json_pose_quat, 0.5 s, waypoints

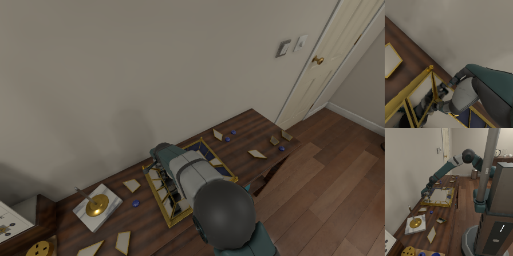R 65 680 830, 1 -5 -100, 1 100 -5, 27, tips 15 17 124, 15 73 125, 7 45 63. Base. Head 57 46. Camera -16 241 1514, 38 59 -72, 84 -54 0
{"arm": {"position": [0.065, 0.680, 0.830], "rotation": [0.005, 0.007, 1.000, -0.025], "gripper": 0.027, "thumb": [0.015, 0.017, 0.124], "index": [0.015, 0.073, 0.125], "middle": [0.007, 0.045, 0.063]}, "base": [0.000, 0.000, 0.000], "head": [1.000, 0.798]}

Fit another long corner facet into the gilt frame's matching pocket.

{"arm": {"position": [0.063, 0.682, 0.829], "rotation": [0.008, 0.004, 1.000, -0.025], "gripper": 0.012, "thumb": [0.015, 0.026, 0.123], "index": [0.016, 0.065, 0.124], "middle": [0.007, 0.044, 0.063]}, "head": [0.986, 0.802]}
